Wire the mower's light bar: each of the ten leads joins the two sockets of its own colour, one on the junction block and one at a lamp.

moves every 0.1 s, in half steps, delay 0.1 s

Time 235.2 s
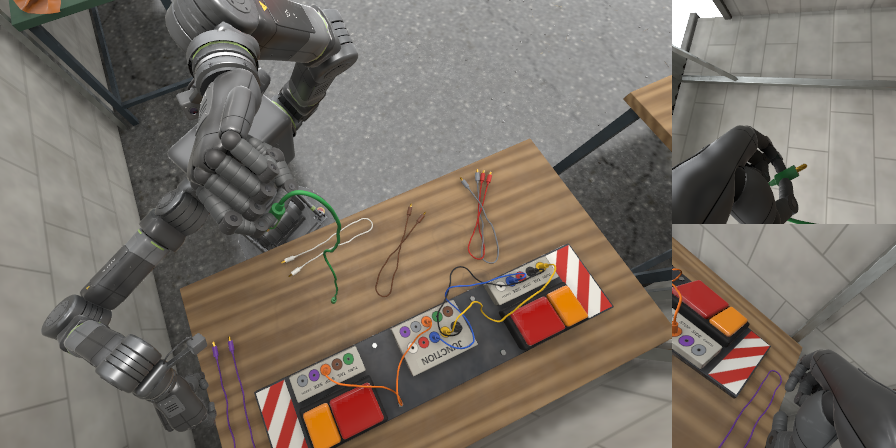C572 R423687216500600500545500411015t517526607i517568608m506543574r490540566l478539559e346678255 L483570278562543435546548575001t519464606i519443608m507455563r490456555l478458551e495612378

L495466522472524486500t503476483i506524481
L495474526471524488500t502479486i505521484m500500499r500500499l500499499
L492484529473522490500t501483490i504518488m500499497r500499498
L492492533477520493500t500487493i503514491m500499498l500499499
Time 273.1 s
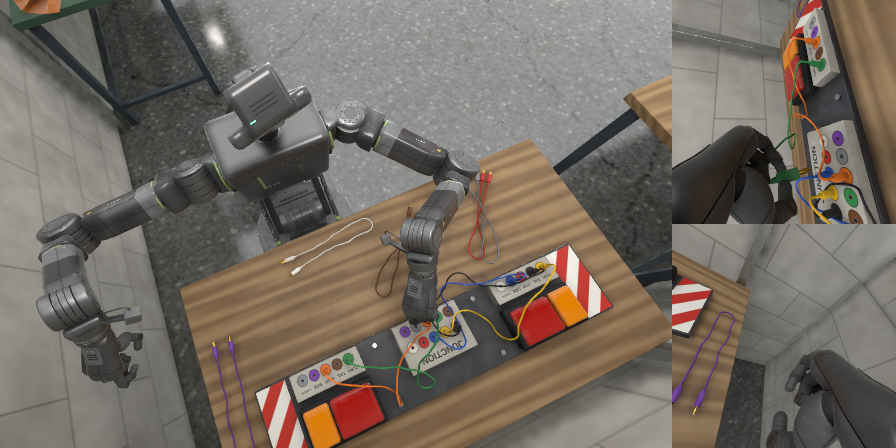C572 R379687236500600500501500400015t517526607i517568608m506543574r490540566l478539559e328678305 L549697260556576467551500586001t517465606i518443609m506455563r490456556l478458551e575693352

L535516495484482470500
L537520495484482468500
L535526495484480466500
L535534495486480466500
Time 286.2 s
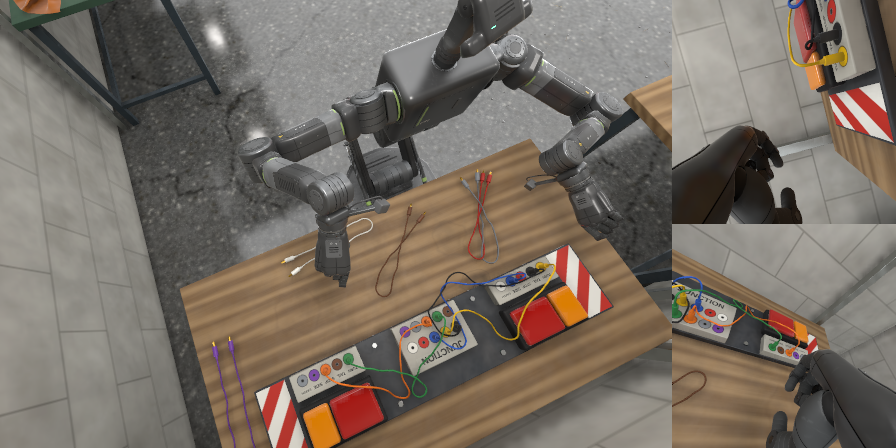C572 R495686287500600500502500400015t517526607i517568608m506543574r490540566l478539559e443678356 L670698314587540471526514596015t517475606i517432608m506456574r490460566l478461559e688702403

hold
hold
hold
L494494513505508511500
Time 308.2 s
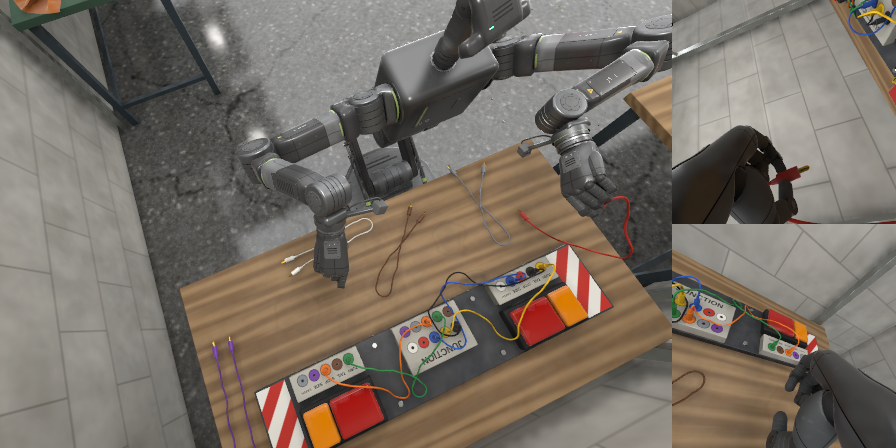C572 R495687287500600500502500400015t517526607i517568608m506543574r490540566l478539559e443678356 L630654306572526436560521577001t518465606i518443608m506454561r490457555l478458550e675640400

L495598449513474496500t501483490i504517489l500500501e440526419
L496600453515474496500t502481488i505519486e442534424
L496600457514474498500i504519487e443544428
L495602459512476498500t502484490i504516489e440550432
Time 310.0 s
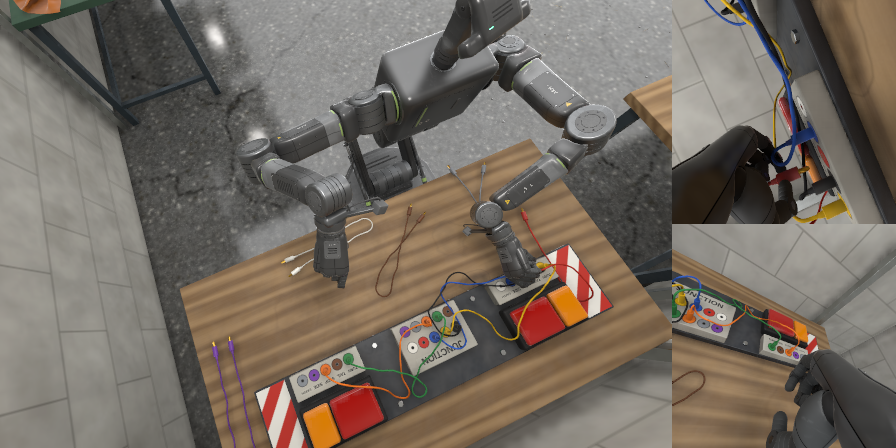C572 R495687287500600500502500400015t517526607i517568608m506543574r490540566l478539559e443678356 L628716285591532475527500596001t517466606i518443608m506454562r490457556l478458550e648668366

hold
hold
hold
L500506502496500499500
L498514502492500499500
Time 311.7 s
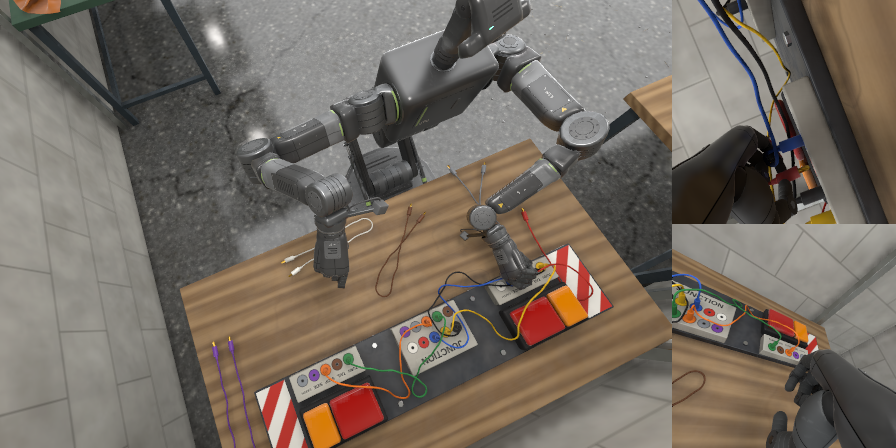C572 R495687287500600500502500400015t517526607i517568608m506543574r490540566l478539559e443678356 L628720284591529472527508596001t518465606i519443608m506454562r490457556l478458551e647672365

L499502504
L499502506
L499506506
L499508504
L499510504
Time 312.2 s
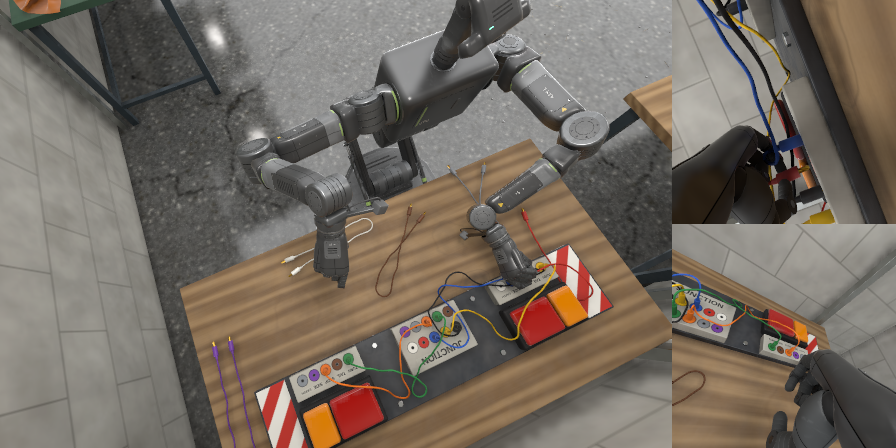C572 R495687287500600500502500400015t517526607i517568608m506543574r490540566l478539559e443678356 L628720285591529472527508596001t517465606i519443608m506454562r490457556l478458551e647672365

L498512502
L496512501
hold
hold
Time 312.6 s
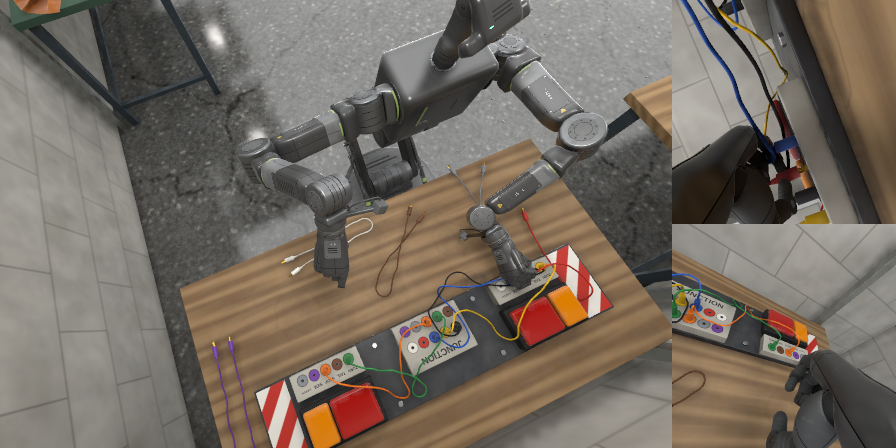C572 R495687287500600500502500400015t517526607i517568608m506543574r490540566l478539559e443678356 L629722285592529472526508596001t517465606i519443608m506455562r490457556l478458551e647673364

hold
L497506504
L498506502502500498500
L500506502
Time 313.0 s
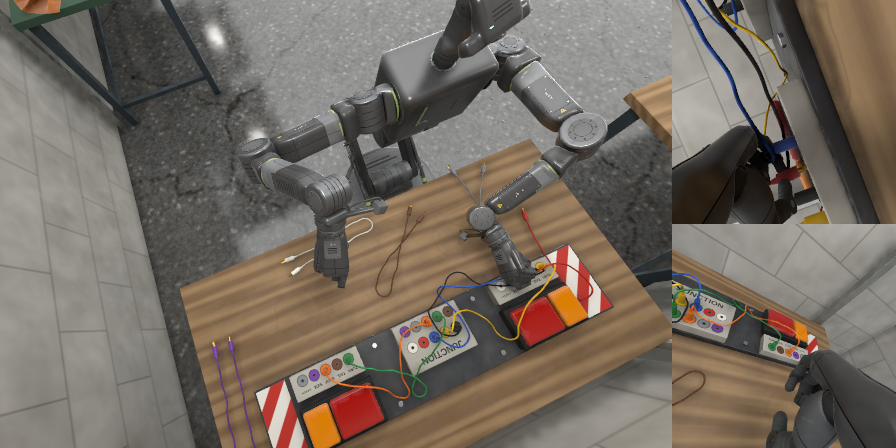C572 R495687287500600500502500400015t517526607i517568608m506543574r490540566l478539559e443678356 L629722285591529472526509596001t517464606i519443608m506455562r490457556l478458551e647673364

L497506504
L497506508
L493506507
L491506505
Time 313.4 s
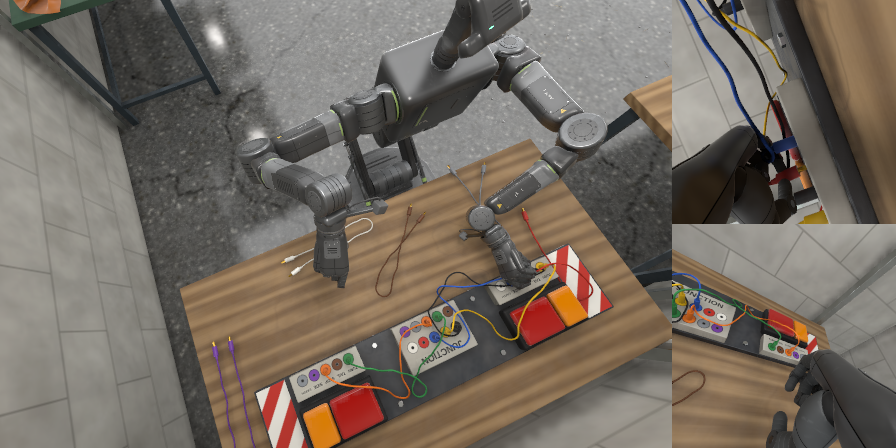C572 R495687287500600500502500400015t517526607i517568608m506543574r490540566l478539559e443678356 L628722285592529472526509596000t517464606i519443608m506455562r490457556l478458551e647673364

L490506501
L492506499e485498494
L496506499
L498506500
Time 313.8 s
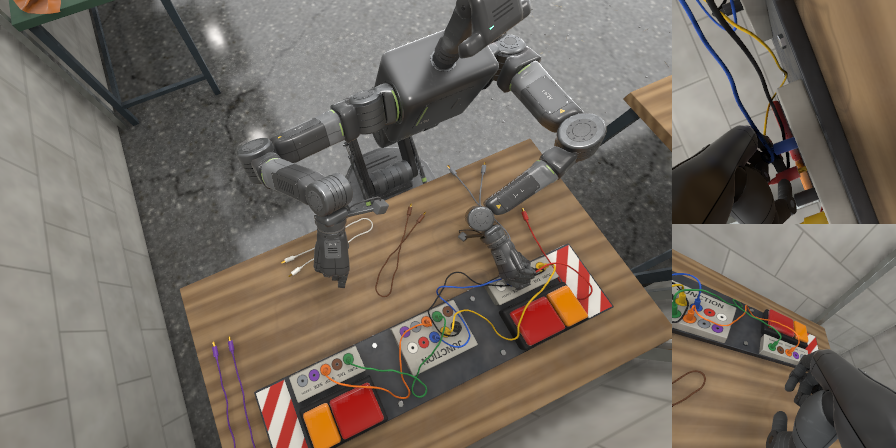C572 R495687287500600500502500400015t517526607i517568608m506543574r490540566l478539559e443678355 L628722284592529473526509596000t517464606i519443608m506455562r490457556l478458551e646673364

L498508502
L497508504
hold
L496508503
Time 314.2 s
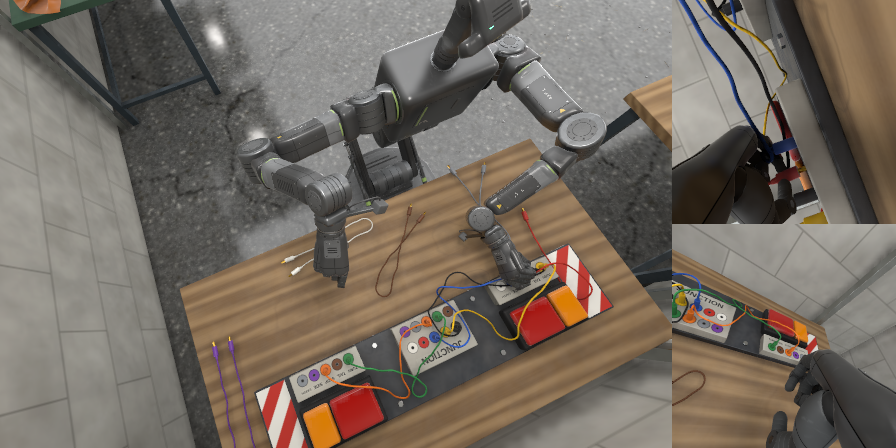C572 R495687287500600500502500400015t517526607i517568608m506543574r490540566l478539559e443678356 L628722284592529473526509596000t517464606i519443608m506455562r490457556l478458551e646673364

hold
hold
L496502503
L496496503
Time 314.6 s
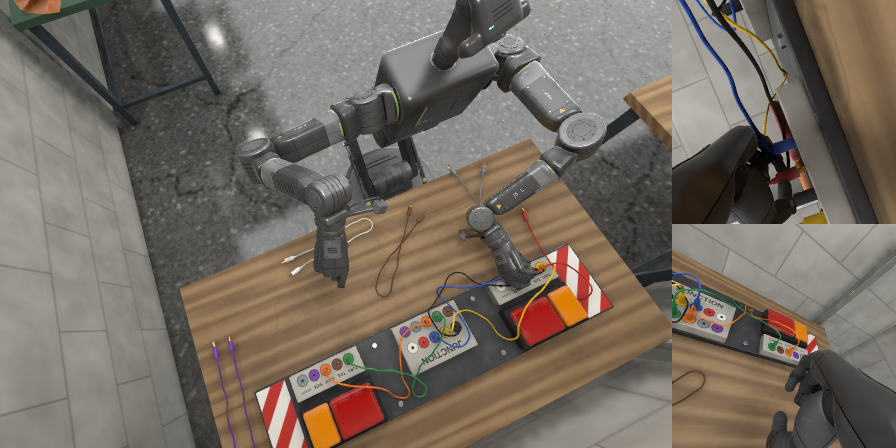C572 R495687287500600500502500400015t517526607i517568608m506543574r490540566l478539559e443678356 L628722284592529473526509596000t517464606i519443608m506455562r490457556l478458551e646673364

L497490504
L497486504
L497484504
L497482504
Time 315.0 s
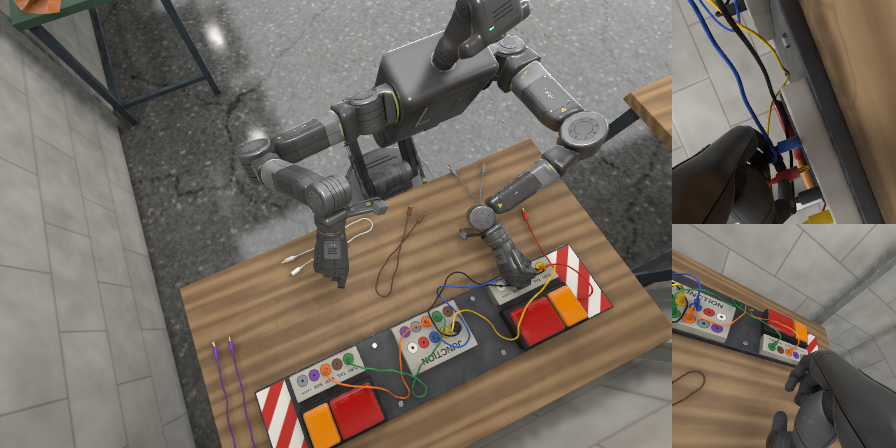C572 R495687287500600500502500400015t517526607i517568608m506543574r490540566l478539559e443678356 L628720285592529472526508596000t517464606i519443608m506455562r490457556l478458551e647672364

L500478502t504473480i506527479
L504478503t504477484i505524483m500500499r499499499l500500499
L504486503t503481488i504521487m500499498r499499498l500499498
Lt502485491i503517490m500500498
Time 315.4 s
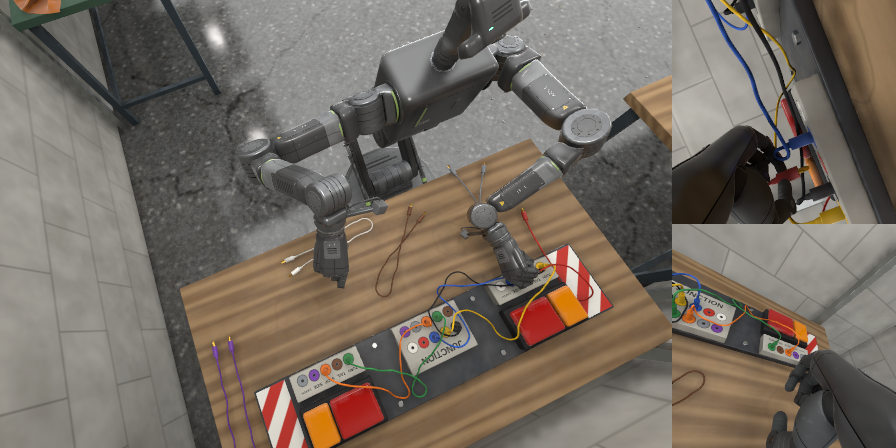C572 R495687287500600500502500400015t517526607i517568608m506543574r490540566l478539559e443678356 L628716285592529472527507596001t517465606i519443608m506454562r490456555l477458550e647669365

Lt502486492i503516491m500500499l501500500
Lm500501501r500500501
hold
hold
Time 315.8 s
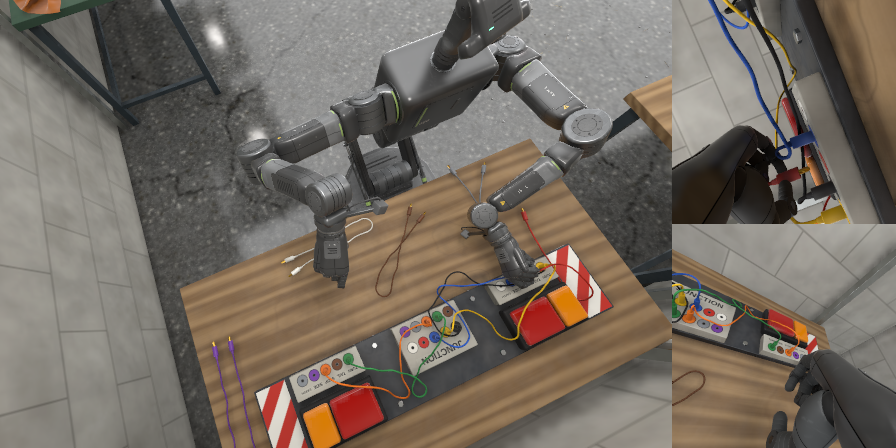C572 R495687287500600500502500400015t517526607i517568608m506543574r490540566l478539559e443678356 L628716285592529473527507596001t517466607i519444609m506455562r490456555l478458550e647670365

hold
L499500504
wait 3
L502508500
L504518499498500502500
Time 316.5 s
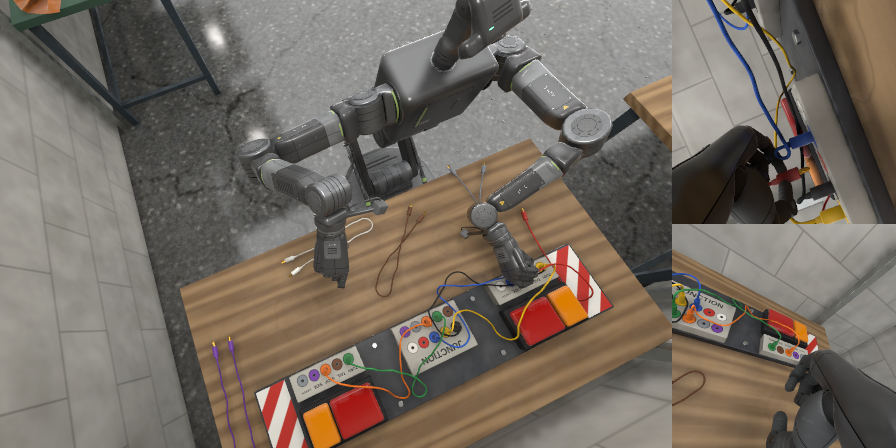C572 R495687287500600500502500400015t517526607i517568608m506543574r490540566l478539559e443678356 L628717285592529473527507596001t517466607i519444609m506455562r490456555l478458550e647670365

L504520499
L502510500
hold
hold
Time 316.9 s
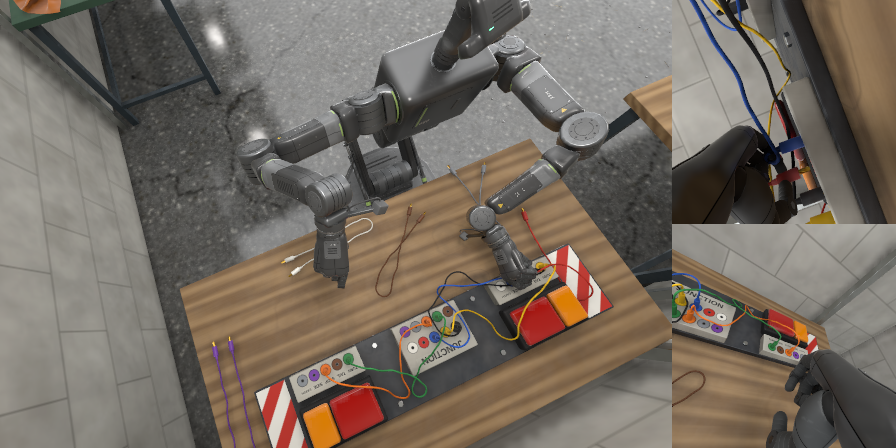C572 R495687287500600500502500400015t517526607i517568608m506543574r490540566l478539559e443678356 L628720284591529472526508596001t517466607i519444609m506455562r490456555l478458550e647672364

hold
L501504504
L501508504
L499512504
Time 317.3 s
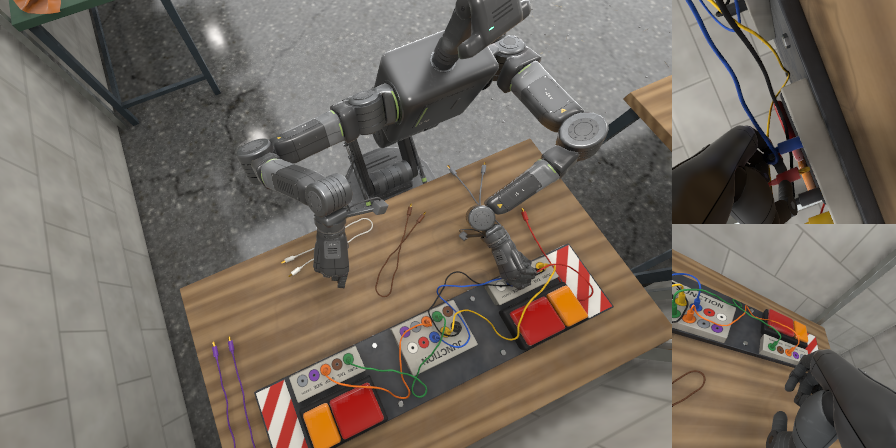C572 R495687287500600500502500400015t517526607i517568608m506543574r490540566l478539559e443678356 L628721284591529472526508596001t517466607i519444609m506455562r490456555l478458550e647673364

L500512502t503482489i504518488m500500501l500501501
Lt503479487i505520486e492500497
Lt503476484i505522483
Lt504474482i506524481
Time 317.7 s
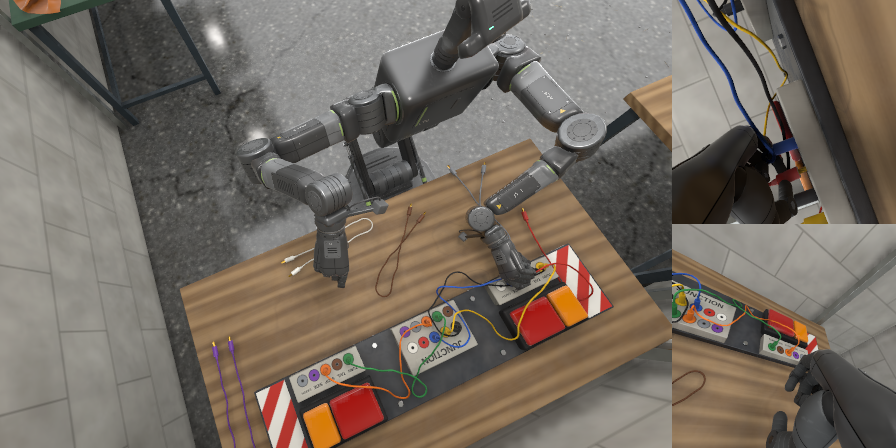C572 R495687287500600500502500400015t517526607i517568608m506543574r490540566l478539559e443678356 L628722284591530472526509596001t517465606i518444609m506455562r490456555l478458551e647673364

Lt505472480i507526478
Lt505471478i507527477
L497508504500500500500
L497512504494500501500e500520498
L498518502492500503500e504532499
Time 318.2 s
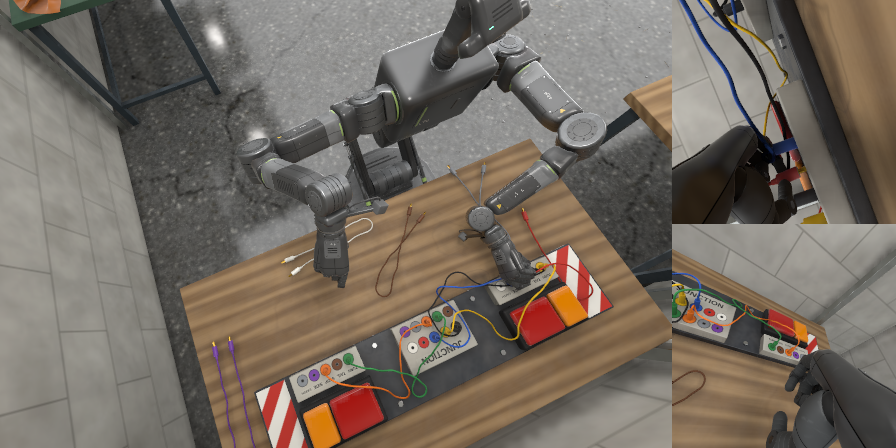C572 R495687287500600500502500400015t517526607i517568608m506543574r490540566l478539559e443678355 L628722284591530472526509596001t517465606i518444608m506455563r490456555l478458551e647673364

L498522502489502505500e506536499
L498524502491502505500e504532499
L498524502492502503500
L498528502492500503500
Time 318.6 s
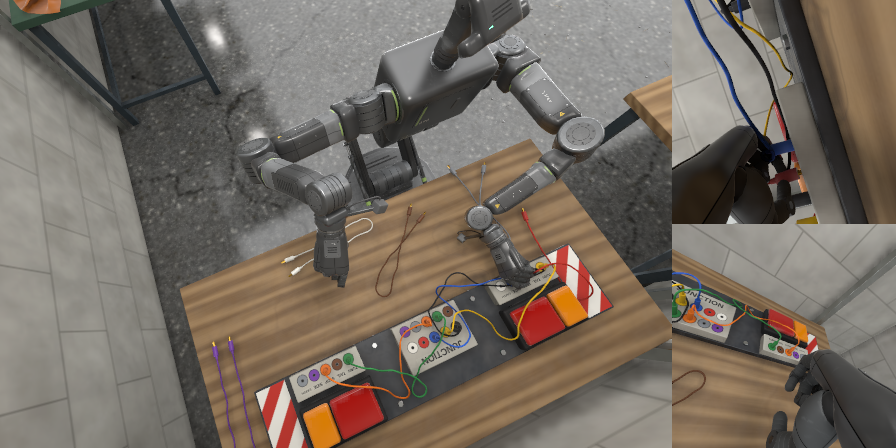C572 R495687287500600500502500400015t517526607i517568608m506543574r490540566l478539559e443678355 L628724285590531470526518595000t515464606i518443609m507455563r490456555l478458551e649678365

L500532502492500503500
L500534502496502501500
L500532502500502500500
hold
